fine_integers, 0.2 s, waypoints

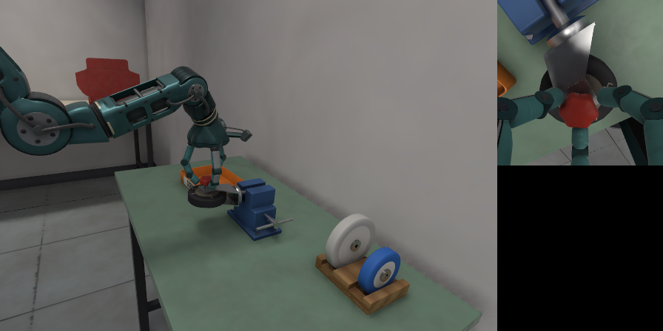R 566 51 148, 0 0 -100, -89 -47 0, 40, tips 0 -28 153, 25 14 153, -24 14 153. Base. Camera 291 -561 446, 51 78 -36, 85 -52 6
56650,5072,14780,26856,-16225,-29,4009,0,-2821,15300,2480,1432,15285,-2441,1409,15263,0,0,0

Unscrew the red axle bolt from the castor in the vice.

56653,5077,14772,27731,-14676,-26,2173,0,-2521,15200,2080,1232,15185,-2141,1209,15163,11,0,0
